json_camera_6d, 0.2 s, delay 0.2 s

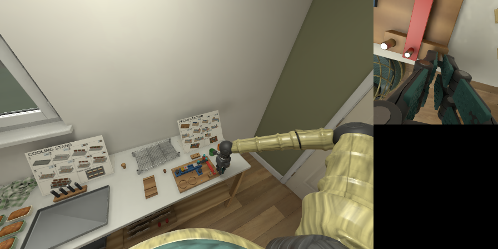R 237 323 880, 0 80 60, 92 -24 32, 8. Base. Camera 863, 0 -80 -60
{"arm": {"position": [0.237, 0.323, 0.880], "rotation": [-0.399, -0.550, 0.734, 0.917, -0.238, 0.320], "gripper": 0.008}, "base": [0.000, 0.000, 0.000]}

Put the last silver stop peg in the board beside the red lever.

{"arm": {"position": [0.237, 0.331, 0.885], "rotation": [-0.399, -0.552, 0.732, 0.917, -0.237, 0.320], "gripper": 0.000}, "base": [0.000, 0.000, 0.000]}
